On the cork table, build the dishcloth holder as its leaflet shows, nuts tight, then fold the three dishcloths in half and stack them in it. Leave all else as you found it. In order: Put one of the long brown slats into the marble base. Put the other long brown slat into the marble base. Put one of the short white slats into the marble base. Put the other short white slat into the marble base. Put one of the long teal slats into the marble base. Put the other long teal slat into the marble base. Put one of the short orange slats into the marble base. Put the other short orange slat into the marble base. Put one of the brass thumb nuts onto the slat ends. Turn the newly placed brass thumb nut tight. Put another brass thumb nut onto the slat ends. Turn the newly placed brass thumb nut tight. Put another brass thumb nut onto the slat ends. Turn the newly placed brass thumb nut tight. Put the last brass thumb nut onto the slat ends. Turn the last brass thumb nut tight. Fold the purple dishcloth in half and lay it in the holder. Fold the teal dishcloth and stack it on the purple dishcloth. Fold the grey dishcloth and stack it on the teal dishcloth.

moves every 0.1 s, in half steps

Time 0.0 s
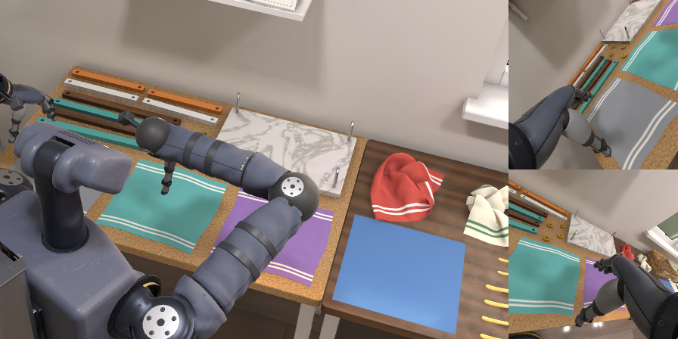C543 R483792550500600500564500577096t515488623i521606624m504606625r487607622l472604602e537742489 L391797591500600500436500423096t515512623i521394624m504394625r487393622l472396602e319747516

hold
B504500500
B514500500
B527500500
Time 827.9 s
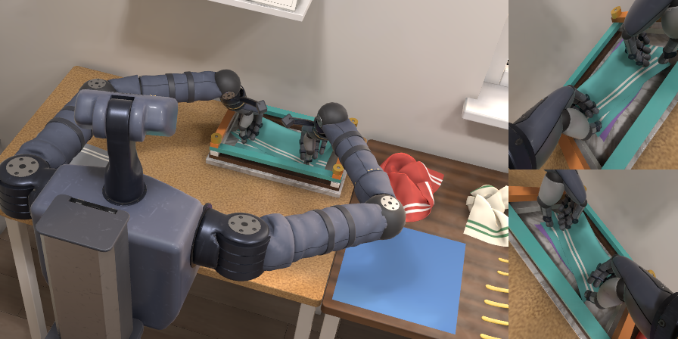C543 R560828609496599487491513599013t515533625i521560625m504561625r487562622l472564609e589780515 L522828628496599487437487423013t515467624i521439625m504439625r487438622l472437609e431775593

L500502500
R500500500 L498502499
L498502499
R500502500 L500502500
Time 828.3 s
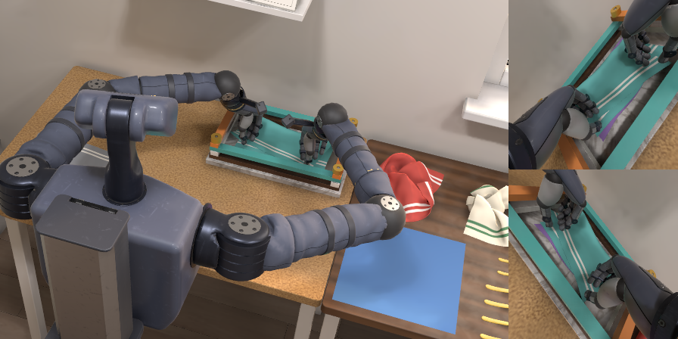C543 R560828609496599487491513599013t515533625i521560625m504561625r487562622l472564609e589780515 L522829628496599487437487423013t515467624i521439625m504439625r487438622l472437609e431775593

L500502500
hold
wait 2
R498500499 L500500500
R498502499 L500502500
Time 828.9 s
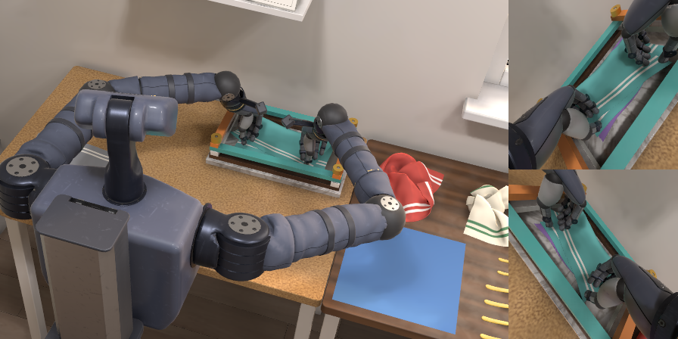C543 R560828609496599487491513599013t515533625i521560625m504561625r487562622l472564609e589780515 L522829628496599487437487423013t515467624i521439625m504439625r487438622l472437609e431775593

hold
R500502500 L498504499
hold
R500502500 L500504500
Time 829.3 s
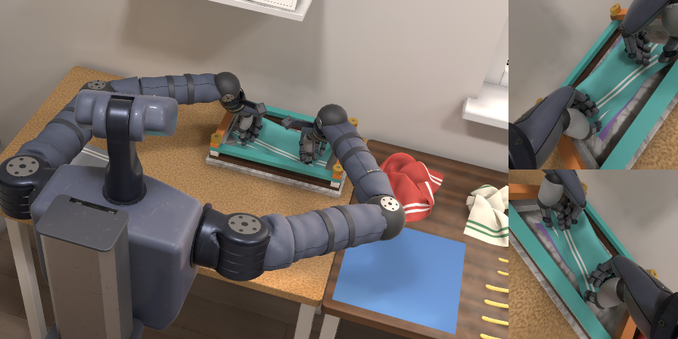C543 R560829609496599487491513599013t515533625i521560625m504561625r487562622l472564609e589780515 L522830628496599487437487423013t515467624i521439625m504439625r487438622l472437609e431776593

hold
hold
R500500500
R500502500 L500502497
hold
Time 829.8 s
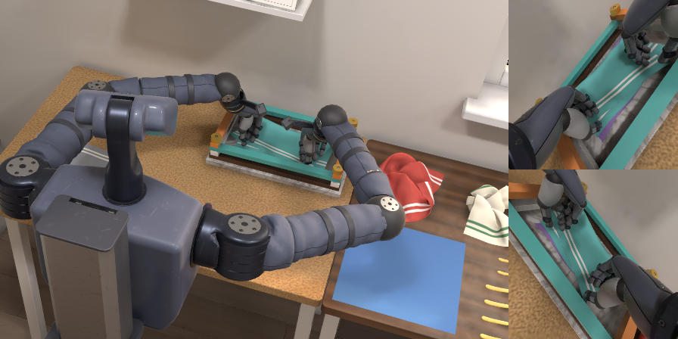C543 R560829609496599487491513599013t515533625i521560625m504561625r487562622l472564609e589781515 L522830627496599487437487423013t515467624i521439625m504440625r487438622l472437609e431776593

R501502498
hold
R498502499
hold
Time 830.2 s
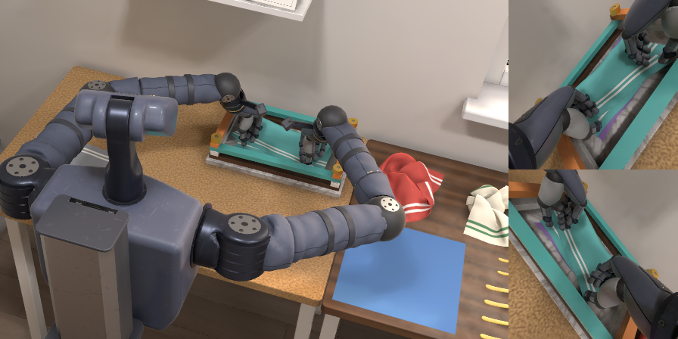C543 R560829609496599487491513599013t515533625i521561625m504561625r487562622l472564609e589781515 L522830627496599487437487423013t515467624i521439625m504440625r487438622l472437609e431776593

R500500500 Lm501499501
hold
R503500502 L501502498
R506500502 L504502495
R509500502 L505502491m500498501
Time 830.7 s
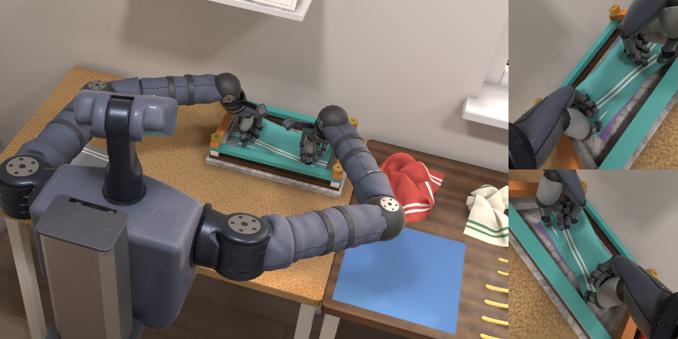C543 R561829609496599487491513599013t515533625i521560625m504561625r487562622l472564609e589781515 L523830627496599487437487423013t515467624i521439625m505440625r487438622l472437609e431776593

R509500502 L505502491m499498501
R506500502 L505502491
R506500502 L505502491
R509500502 L505502494m500498501
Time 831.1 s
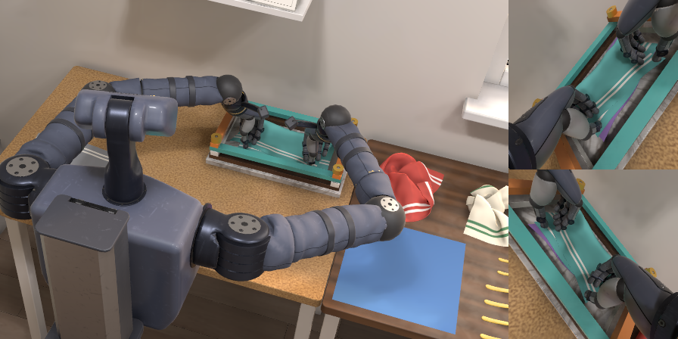C543 R563829609496599487491513599013t515533625i521560625m504561625r487562622l472564609e589781515 L523830625496599487438487423013t515467624i521439625m504440625r487438622l472437609e431776593

R509500502 L505502494
Lm500497501
hold
L501502498
Lm500497502
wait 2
R497500500 L499502502
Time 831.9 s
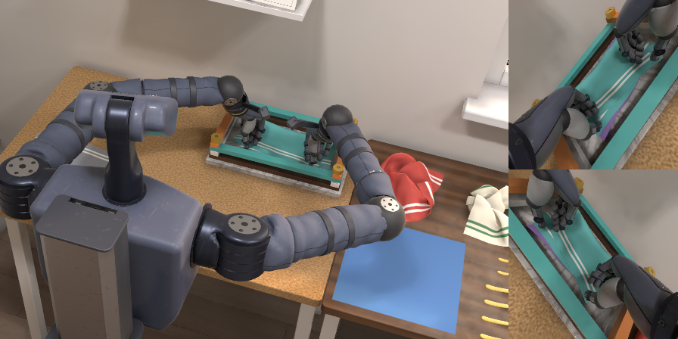C543 R564829610496599487491513599013t515533625i521560625m504561625r487562622l472564609e589781515 L524830624496599487438487423013t515467624i521439625m504439625r487438622l472437609e432776592

R493500499 L496502505
R491500498 L497504508
R491500498 L495504509
R494500498 L494502508
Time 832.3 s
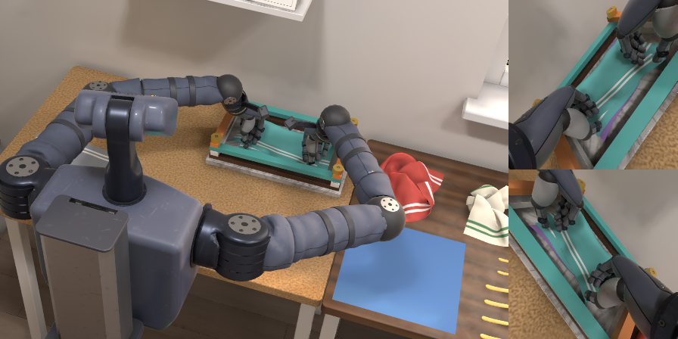C543 R562829609496599487491513599013t515533625i521560625m504561625r487562622l472564609e589781515 L523830625496599487437487423013t515467624i521439625m504440625r487438622l472437609e432776593

R494502498 L493502509
R491502498 L494504511
R491500498 L495504509
hold
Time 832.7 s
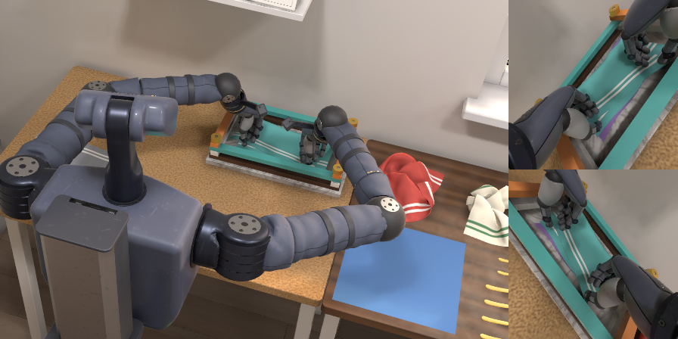C543 R560829609496599487491513599013t515533625i521561625m504561625r487562622l472564609e589781515 L522830627496599487437487423013t515467624i521439625m504440625r487438622l472437609e431776593

L498504503m499496501
hold
hold
R499496502 L498498503
R499492502 L498494503
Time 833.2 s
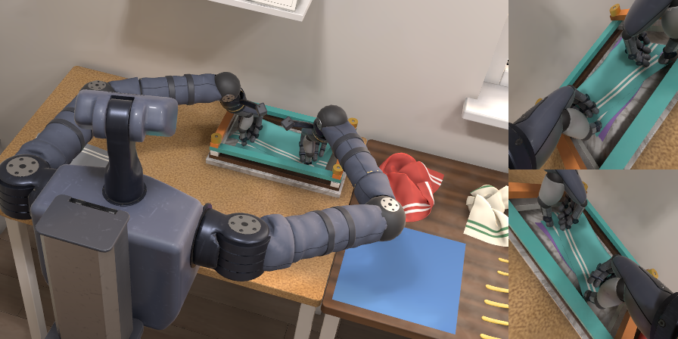C543 R560829609496599487491513599013t515533625i521561625m504561625r487562622l472564609e589781515 L522829628496599487437487423014t515467624i521439625m503438626r487438622l472437609e431776593

R499484502 L499486502m500497501
R502478501 L500478500m501499500
R502472501 L500470500m501502499
R500466503 L500466500m500503499
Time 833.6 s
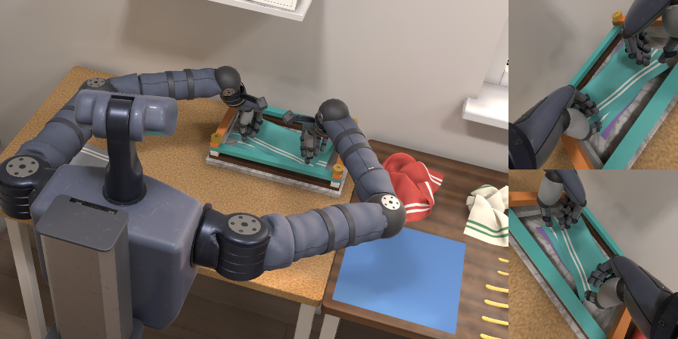C543 R560824609496599487491513599013t515533625i521561625m504561625r487562622l472564609e589779515 L522824628496599487438487423014t515467624i521439625m504437626r487438622l472437609e431774593

R502460507 L500462503
R505460507 L502460504
R508466506 L502464504m500501500
R509472505 L500472503
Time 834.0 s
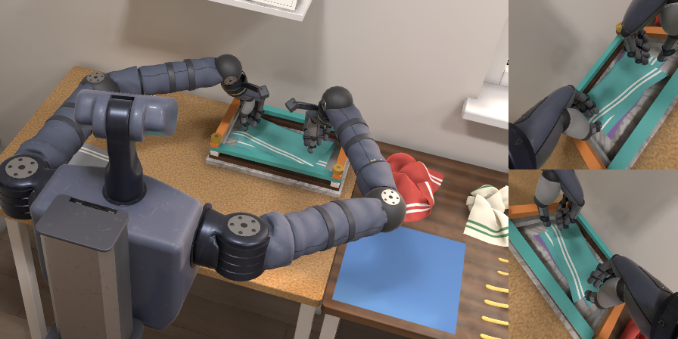C543 R562816610496599487491513599013t515533625i521561625m504561625r487562622l472564609e589776517 L522816628496599487438487423013t515467624i521439625m504439625r487438622l472437609e431770593

R506484505e499494502 L500484503e503484500
Re499492504
hold
hold
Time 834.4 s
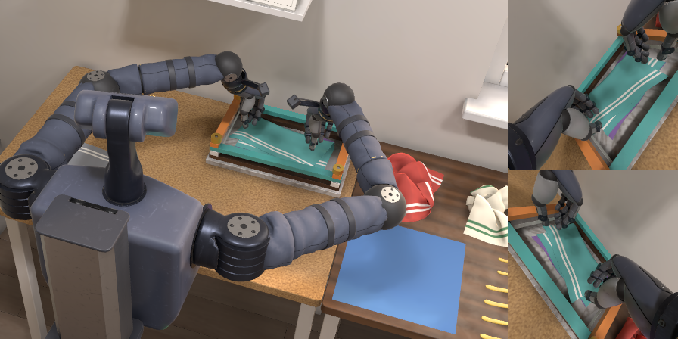C543 R562815611496599487491513599013t515533625i521561625m504561625r487562622l472564609e589775517 L522815629496599487437487423013t515467624i521439625m504439625r487438622l472437609e432769593

Rt508492500i500508500m500508500r500508500l500509500
Rt511479500i500507500l500511500
Rt510468500i500508500m500508500r500508500l500511500
Rt509470499i500508500m500508500r500507500
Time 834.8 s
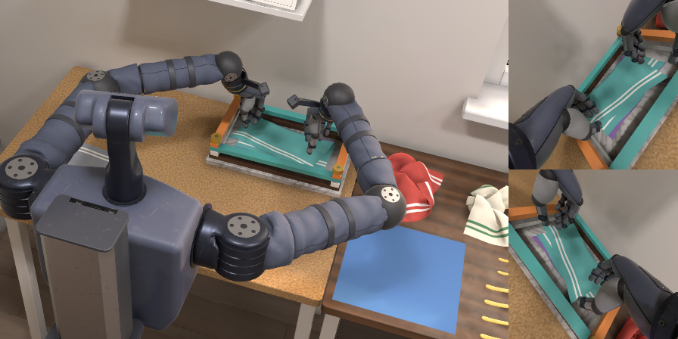C543 R562814611496599487491513599045t525509625i521568625m504569625r487570622l472575609e589775517 L522815629496599487437487423013t515467624i521439625m504439625r487438622l472437609e432769593

Rt509473497
Rt510479495
Rt510481493m500501500
Rt511483491
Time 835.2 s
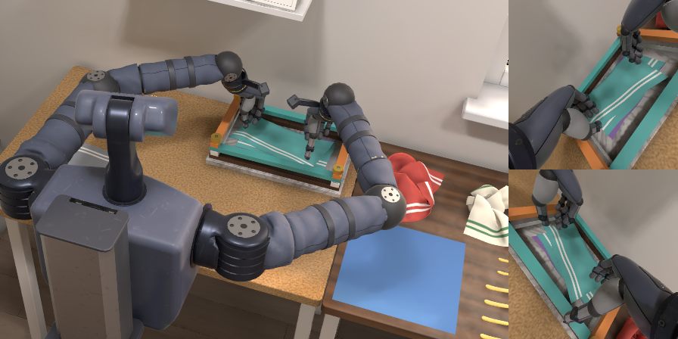C543 R562815611496599487491513599077t537482620i521574625m504574625r487574622l472576609e589775517 L522815629496599487437487423013t515467624i521439625m504439625r487438622l472437609e432769593

Rt510485490
Rt508488491
Rt507493494
Rt506497496
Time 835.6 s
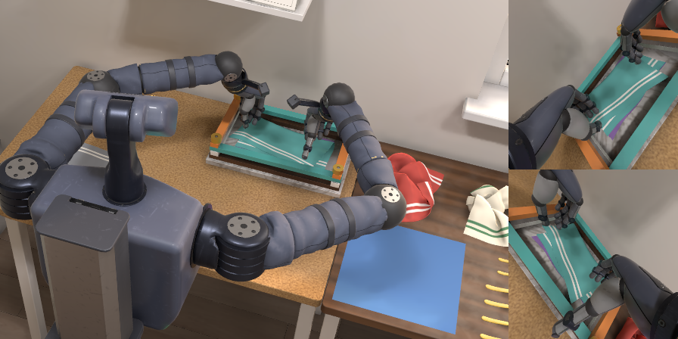C543 R562815611496599487491513599091t548468610i521574625m504574625r487574622l472576609e589775517 L522815629496599487437487423013t515467624i521439625m504439625r487438622l472437609e432769593

R498500499t507499497
R497500495500502500500t510500496
R495500491501506498500
R492500488504508498500t509501496
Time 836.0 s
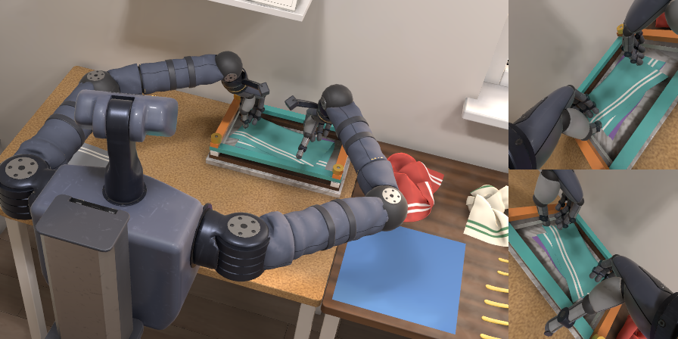C543 R561815610496599488494512599091t559468606i521574625m504574625r487574622l472576609e589775516 L522815629496599487437487423013t515467624i521439625m504439625r487438622l472437609e432769593

R488500483504512498500t510501496
R485500480504514498500t509501496
R485502478504516498500t508501496
R483502476505516497500t512500492
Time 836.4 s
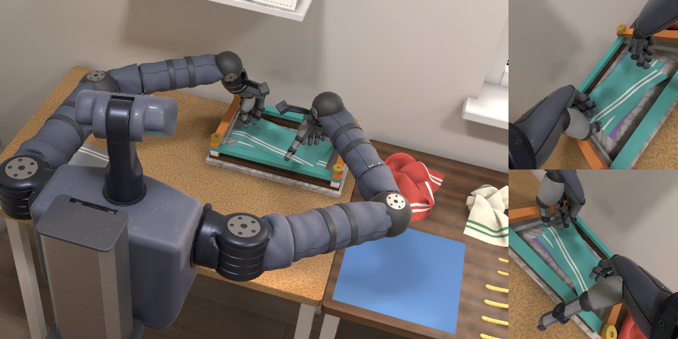C543 R558815605497600492505508600089t570470601i521574625m504574625r487574622l472576609e591775512 L522815629496599487437487423013t515467624i521439625m504439625r487438622l472437609e432769593

R482502475505516497500t512501492
R482502475504518498500t510501492
R483502476502516497500t512501489
R488508483502512497500t511501490
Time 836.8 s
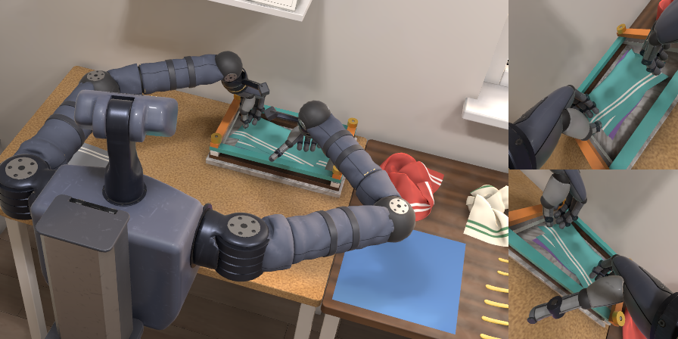C543 R555815600499600496518505598085t585474591i521574625m504574625r487574622l472576609e592775509 L522815629496599487437487423013t515467624i521439625m504439625r487438622l472437609e432769593

R493514489504508498500t507501494
R497522495t507502493
R498526499t509502490
R498530499t509503490
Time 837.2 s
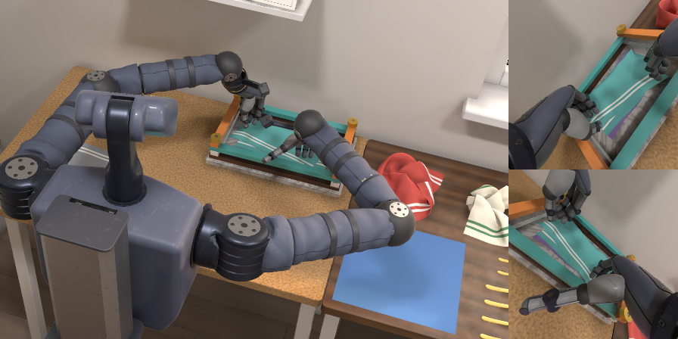C543 R554821599499600497520503598081t597478581i521574625m504574625r487574622l472576609e592777508 L522815629496599487437487423013t515467624i521439625m504439625r487438622l472437609e432769593

R500528500t507503492
R500528500t508504490
R500528500
R500524500t506503492
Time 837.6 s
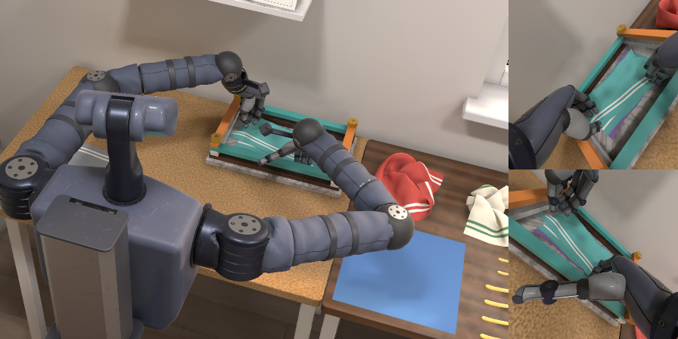C543 R554827599499600497520503598077t606482571i521574625m504574625r487574622l472576609e592779508 L522815629496599487437487423013t515467624i521439625m504439625r487438622l472437609e432769593

R500522500t506504490
R498516499t506504489
R500510500t506504489
R500504500
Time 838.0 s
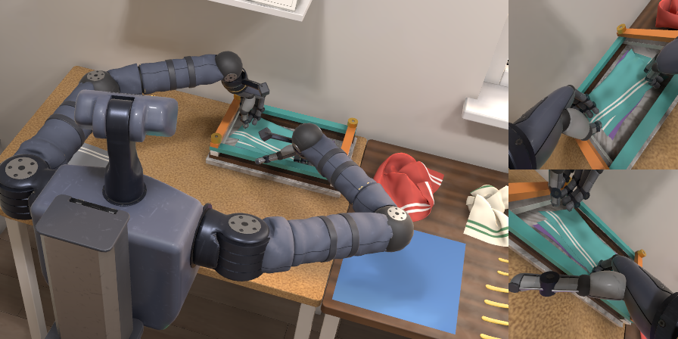C543 R554830599499600497520503598072t613488558i521574625m504574625r487574622l472576609e592780507 L522815629496599487437487423013t515467624i521439625m504439625r487438622l472437609e432769593

Rt504503492
Rt505505488
Rt505506486
Rt504505486
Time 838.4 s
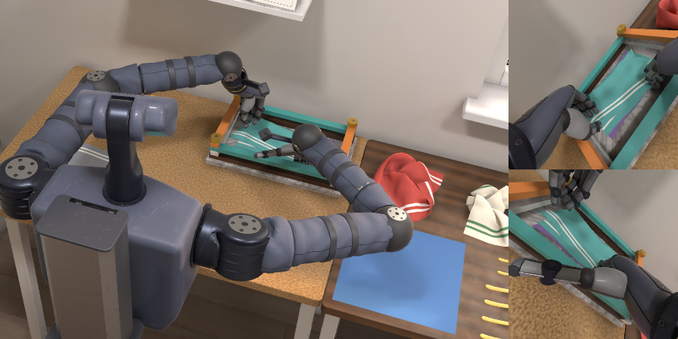C543 R554830599499600497520503598064t619495546i521574625m504574625r487574622l472576609e592780507 L522815629496599487437487423013t515467624i521439625m504439625r487438622l472437609e432769593

R500502500t503505486
Rt502505489
Rt502504492
Rt501502496l501500500
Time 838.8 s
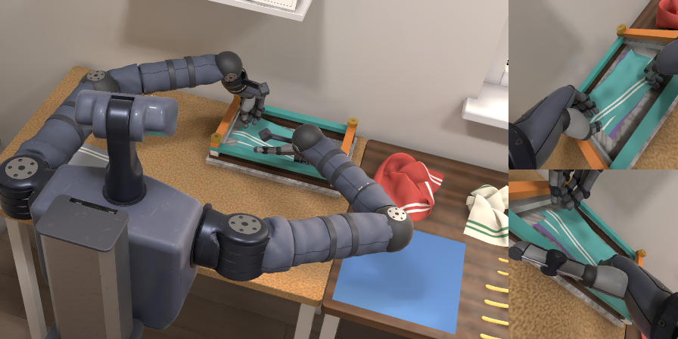C543 R554830599499600497520503598057t622502533i521574625m504574625r487574622l473576609e592781507 L522815629496599487437487423013t515467624i521439625m504439625r487438622l472437609e432769593

R498502499
hold
R500502500
hold
R500502500
hold
